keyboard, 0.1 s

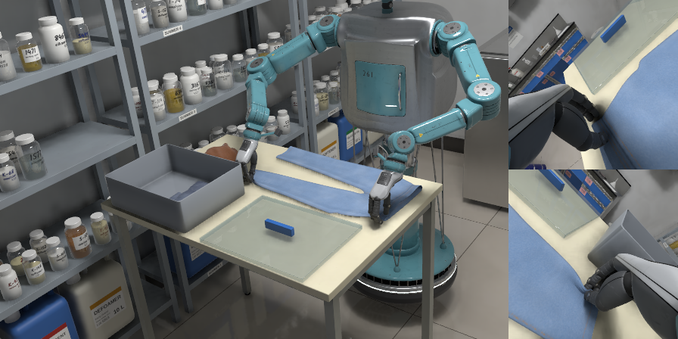R -124 939 1850, 3 100 4, -65 5 -76, 0, tips 15 43 122, 23 53 125, 4 53 123. L 270 938 1519, 3 100 4, 65 -5 76, 33, tips 15 -22 124, 21 -69 125, 4 -70 125. Base. Camera 953, -5 44 90, 99 12 0

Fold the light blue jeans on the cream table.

L> d1 w1 x14 thumb 1 -7 -1 index 0 4 -1 middle 0 3 -1
